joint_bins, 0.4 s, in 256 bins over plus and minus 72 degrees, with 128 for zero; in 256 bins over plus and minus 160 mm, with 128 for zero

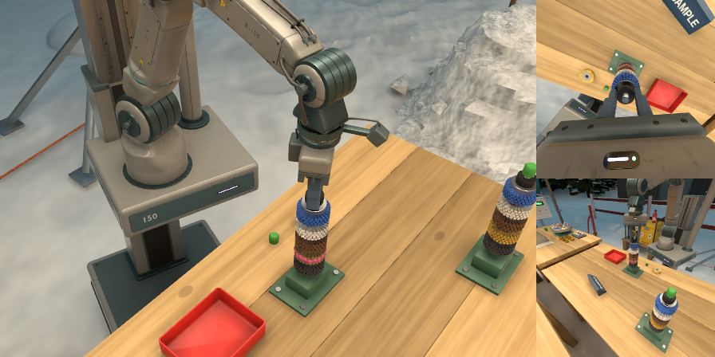R joints -25 16 -13 90 4 75 143, 529 131 242, -1 1 -100, 76 -65 -1, 31. Torso joints 417. Camera 1070 -262 869, -65 37 -67, 49 87 0

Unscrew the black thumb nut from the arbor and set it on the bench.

138 127 140 128 125 128 45 0 128
